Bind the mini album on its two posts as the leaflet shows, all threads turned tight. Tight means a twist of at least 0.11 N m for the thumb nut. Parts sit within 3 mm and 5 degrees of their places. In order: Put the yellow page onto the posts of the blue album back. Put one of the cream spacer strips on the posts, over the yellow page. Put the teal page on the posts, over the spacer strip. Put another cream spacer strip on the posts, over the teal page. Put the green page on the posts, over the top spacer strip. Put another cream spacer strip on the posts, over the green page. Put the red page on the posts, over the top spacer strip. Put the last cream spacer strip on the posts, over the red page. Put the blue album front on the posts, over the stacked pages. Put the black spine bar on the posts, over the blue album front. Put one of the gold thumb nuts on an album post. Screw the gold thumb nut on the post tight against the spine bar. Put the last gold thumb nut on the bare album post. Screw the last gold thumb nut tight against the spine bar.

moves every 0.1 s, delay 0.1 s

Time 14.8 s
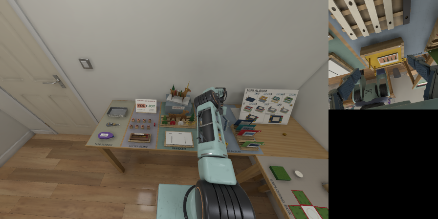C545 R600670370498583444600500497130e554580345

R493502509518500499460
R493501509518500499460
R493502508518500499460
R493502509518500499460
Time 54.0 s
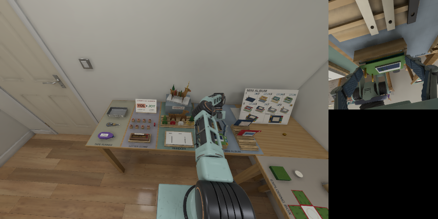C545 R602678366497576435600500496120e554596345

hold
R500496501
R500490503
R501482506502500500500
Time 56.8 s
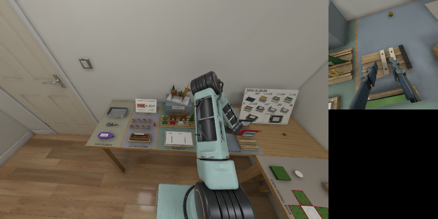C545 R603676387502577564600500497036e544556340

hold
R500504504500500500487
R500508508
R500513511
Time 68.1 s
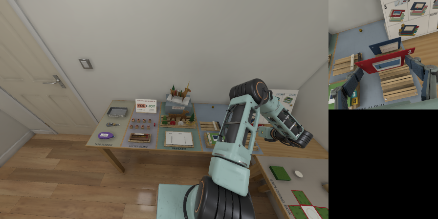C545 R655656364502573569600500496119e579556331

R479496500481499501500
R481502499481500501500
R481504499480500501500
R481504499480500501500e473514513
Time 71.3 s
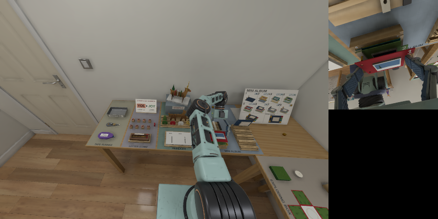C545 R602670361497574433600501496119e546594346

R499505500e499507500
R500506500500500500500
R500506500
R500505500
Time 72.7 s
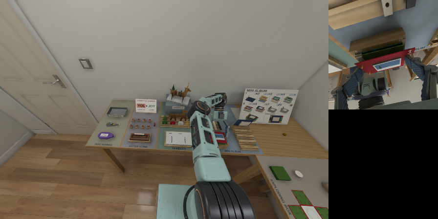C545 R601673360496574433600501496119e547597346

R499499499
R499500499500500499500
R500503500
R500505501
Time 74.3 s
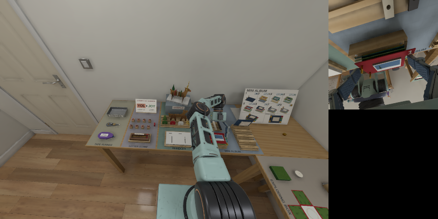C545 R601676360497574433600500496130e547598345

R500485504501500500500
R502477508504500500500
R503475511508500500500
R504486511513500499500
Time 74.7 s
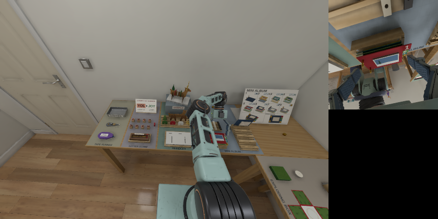C545 R602670362497576435600500496130e546594346

R504498510516500499460
R504502511518500499460e480481500
R505503511518500498460
R505503510518499498500
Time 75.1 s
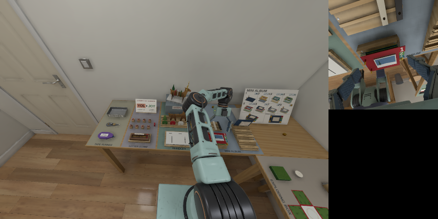C545 R603667367497589454600501496130e539584346

R504502511518499499460
R504502511518500499460
R505502510517500499460
R505502510518500499460e492482496
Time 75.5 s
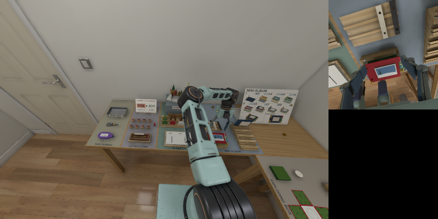C545 R605668372499598479600501497092e533575345

R504502510518500499460e495485497
R504503510517500499473
R505504510517500499500
R505505511518500499500
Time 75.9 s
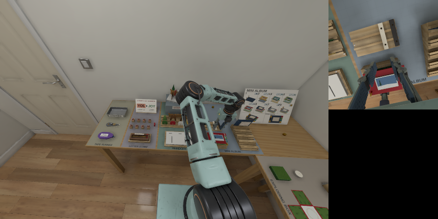C545 R607669376499600506600501497036e531568343

R505505510518500499500
R505506510518500499500e508492498
R505507510518500498500
R505508510518500499500
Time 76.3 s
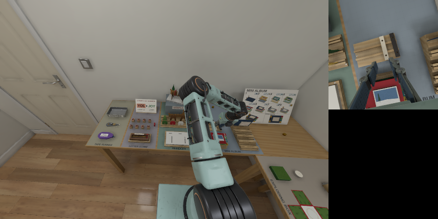C545 R609672381500595532600501497036e534562342

R504507510517500499500
R505506509516500499500
R504505508515500499500
R503504506511500499500e508512503
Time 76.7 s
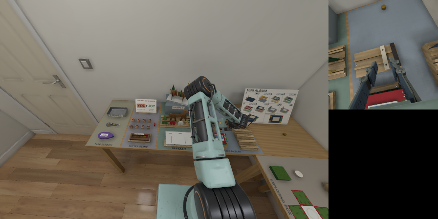C545 R611675385501583555600500497036e541563343

R502503503506500499500
R500501502
hold
hold
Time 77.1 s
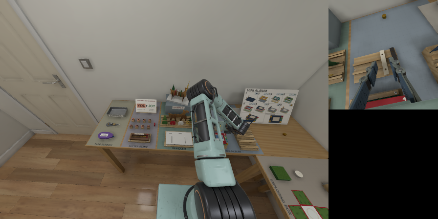C545 R612676387502577564600500497036e543566343

R500504503500500501487
R500508507
R500513511
R499515513
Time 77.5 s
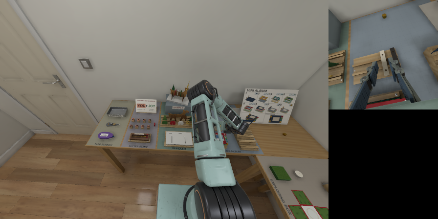C545 R612677388501577564600500497033e544568344

R500513511
R501509507
R500504504500501500500
hold
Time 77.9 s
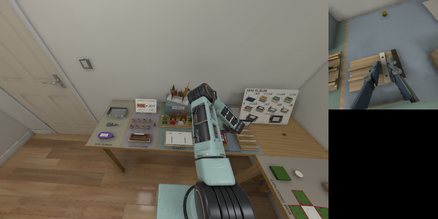C545 R612683393501577564600501497023e545572345

R499500501
R500500500500500500486
hold
hold
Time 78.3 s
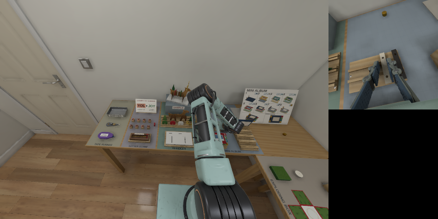C545 R611684393502577564600501497023e545572345

hold
hold
R500500500500500500494
hold
R501495500
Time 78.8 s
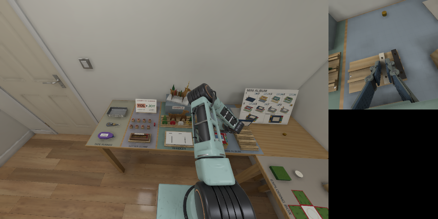C545 R612683393502577564600501497015e545572345

R501489500e497494499
R499480497e493487498
R495472492e489479496
R490469481
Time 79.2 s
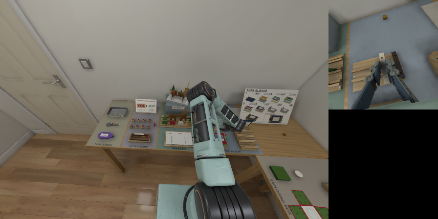C545 R611677392502577564600500496015e543569344

R483471470
R478478463
R476486460e484481492
R476494459e485490495
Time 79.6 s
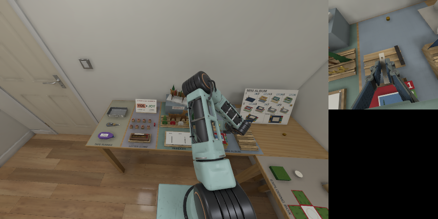C545 R604666378502577564600500496015e537556340

R476500459e489494497
R479502462500500500500e492497499
R482503470
R488503479
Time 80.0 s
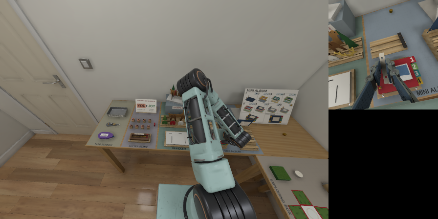C545 R594665361503576564600500496015e531553339

R493502487
R497501494
hold
hold
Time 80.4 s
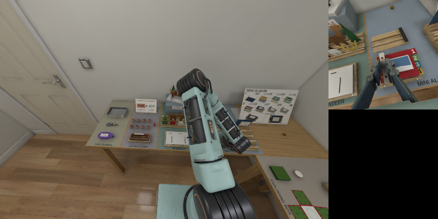C545 R592666356502577564600500496015e531553339

hold
R499500501
R497501501
R495502502
R494501502
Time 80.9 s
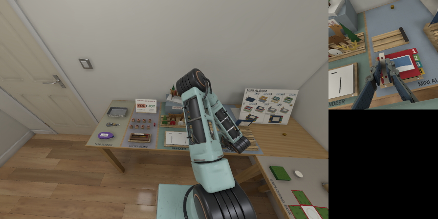C545 R591666357502577564600500496015e531553338

R494501502499500501500
R496501502
R497501502
R498503501
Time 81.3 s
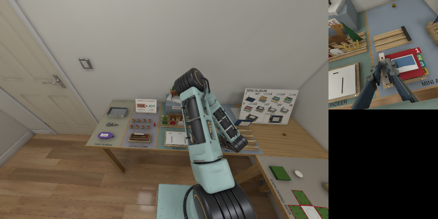C545 R589667358502577563600501496015e529552338

R500505500
R501505499
R500505499
R499505500
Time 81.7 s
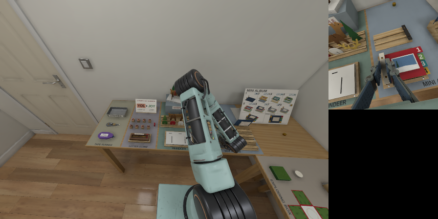C545 R589668358502577563600501496015e529554338

R500505501e498508503
R500505500e498508503
R500506500
R500506500
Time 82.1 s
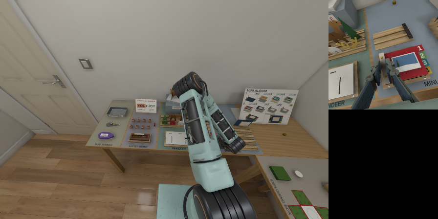C545 R588671358502577563600501496015e529557340

R500504500
R500502500
R500501500
hold
hold
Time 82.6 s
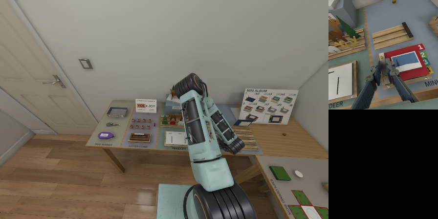C545 R589672358502577564600501496015e529558340

R500500500500500500510
R500500500500500500506
hold
R500501500
R500500500
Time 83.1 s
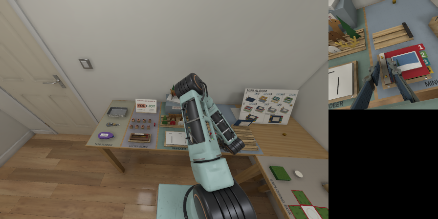C545 R589672358502577564600501496021e529558340

R500494498
R502486497500500500540
R509476498501500500540
R520472500501500500540e510481493
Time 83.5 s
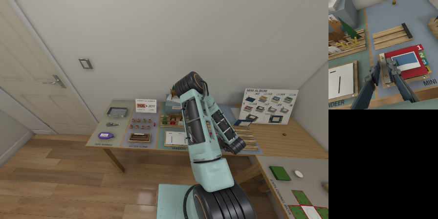C545 R589669357502577564600501496021e529555339

R534480505502500500540e523494499
R545491511504500500540e537505504
R551495513504500499540e542511504
R551495513504499499540e540513503
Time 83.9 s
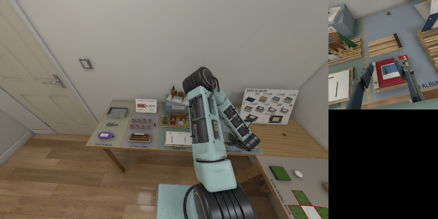C545 R602661359502575566600501496069e539552339

R550495513504500499540e538513501
R549496514504500500540e537513499
R550496514504500499500e538513497
R550496513504500499500e536513496
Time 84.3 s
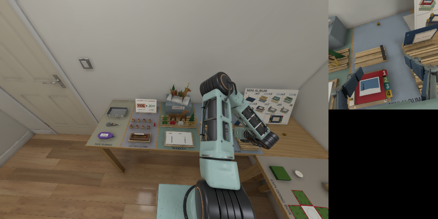C545 R624659366501571570600501497126e557557339

R550495513504501499500e535514494
R548496513504501499500e534514492
R545496512504500499500e532514491
R540496511503500499500e528514491
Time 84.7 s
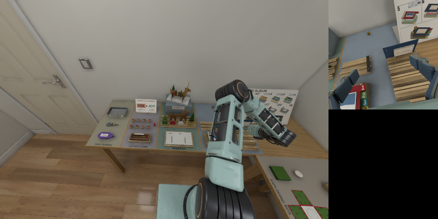C545 R644657371501568573600501498138e573564337

R529497508502501499500
R517498505502501499500
R507499503
R502500501
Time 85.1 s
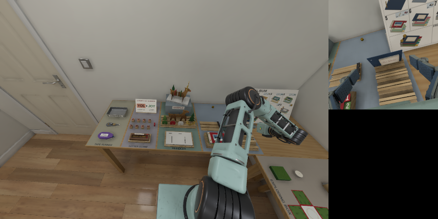C545 R659656376501565576600501498138e583568334

hold
hold
R500503504
R501508510500501500500
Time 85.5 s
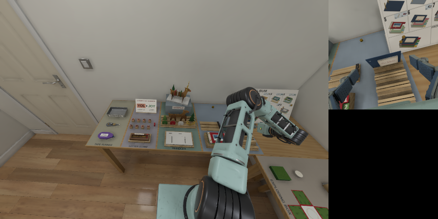C545 R660656376502564576600500498138e583568333

R502514516
R502517520
R502514517
R501509511e498510503
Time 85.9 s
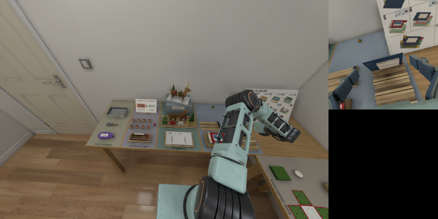C545 R660661382502565576600501497138e584572334

R500504505
hold
R500500500
R500500500500500500474
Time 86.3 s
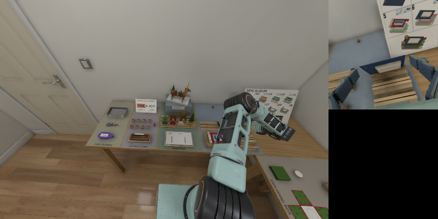C545 R661664385502565576600500497138e583575335

hold
hold
hold
hold
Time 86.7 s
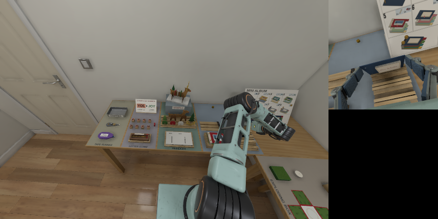C545 R661664385502565576600500497119e583575335

hold
R500499500500500500492
R500495500
R499487500499500500500
R496475499497500500500
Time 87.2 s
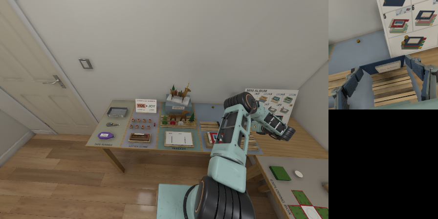C545 R661663385502564576600500497119e583574335

R491465498494500500500e481475504
R484458495490500501500e472469505
R479457494486500501500e466467504
R478470494483500501500e467477505
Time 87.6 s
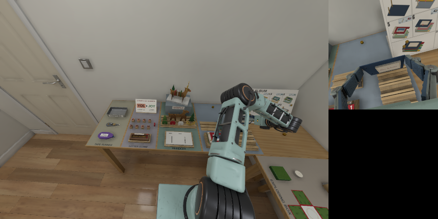C545 R658652385502569572600500497119e575563336

R478485494481500502500e471489506
R479497494481500502500e475498507
R480502494481499501500e478506508
R480505494481499501500
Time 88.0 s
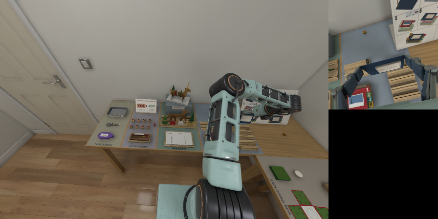C545 R647641381501587549600501496119e562557338

R480505494481500501500
R480505493480500501500
R480505494481500501500
R480506494481500502500
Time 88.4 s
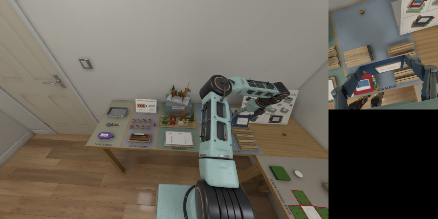C545 R639642378501597522600500496119e554561341

R480506493481500502500e494519506
R479508493481500501500e494523507
R476512493481500501500
R475517492481500502500
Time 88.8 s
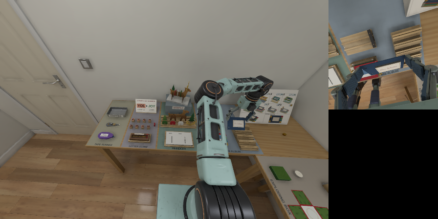C545 R630645375500600494600500496119e550569344

R474520492481500502500
R473523492481500502500
R471525492481500502500
R470526491481500501500
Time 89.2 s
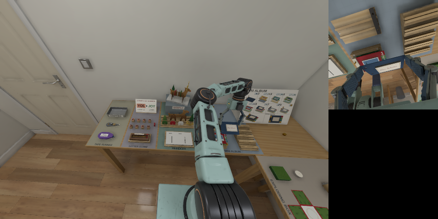C545 R618653371498594465600500496119e548579346

R471524491482500501500
R474522492484500502500
R479519493486500502500
R486513495490501501500
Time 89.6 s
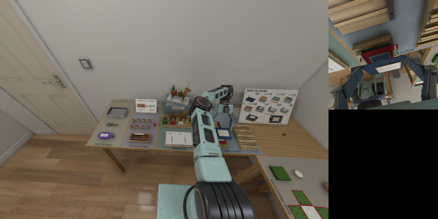C545 R606664367498581441600500496119e548592346

R491508497494501501500
R496503499
hold
hold
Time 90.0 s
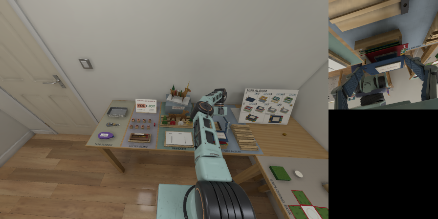C545 R602668366497574432600500496119e552597345

R500501500
R500504500501500500500
R500506500
R500506500
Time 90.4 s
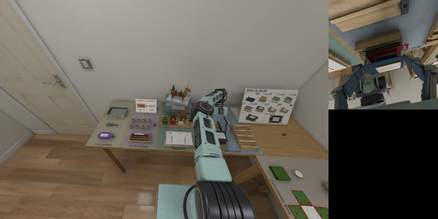C545 R602668366497574433600500495119e551597345

R500505500
R500505500
R500506500
R500506500
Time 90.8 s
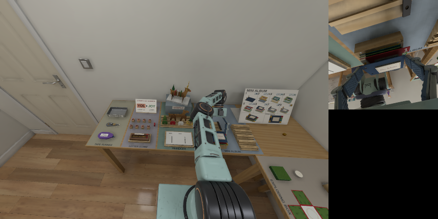C545 R602671366497574433600500495119e552599345

R500505500
R500505500
R500505500
hold
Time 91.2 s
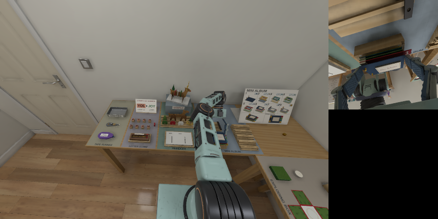C545 R602674366497574433600500495119e553600345

hold
hold
R500500500500500500511
hold
hold
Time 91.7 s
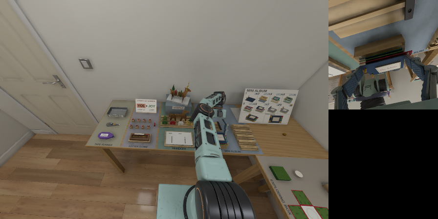C545 R602674366497574433600500495119e553600345

hold
R500497501
R500491502
R501483505502500500500
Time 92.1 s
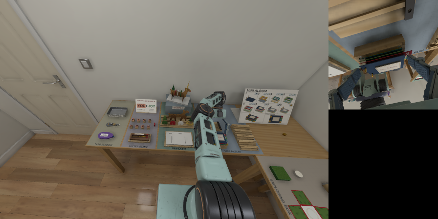C545 R602674366497574433600500495130e553600345

R503475508505500500500
R505477510509499500500
R507489510514499499500
R508499508516500499460e476482502
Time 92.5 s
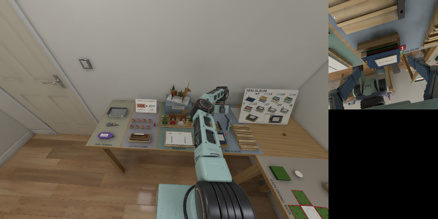C545 R603665369497579439600501496130e550592346

R508502508517500499460
R509503508518499499460
R509502508518499499460
R509502508517500499460
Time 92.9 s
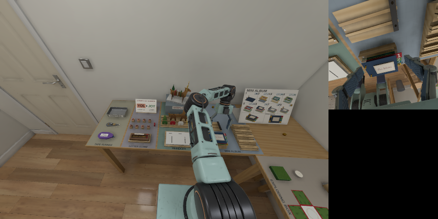C545 R606665373497592462600501497111e541584346

R509502508518500499460
R509502508518499499460e490485498
R508502508517499499468
R509503508517500498500
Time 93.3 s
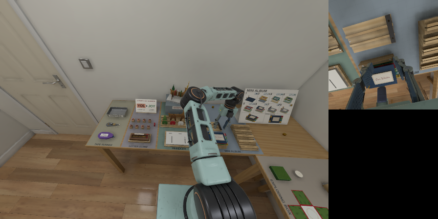C545 R610666376498599488600502498053e536576345

R509503508518500499500
R509504508518499499500
R509506508517500499500e505490498
R509508508517500499500e508494499
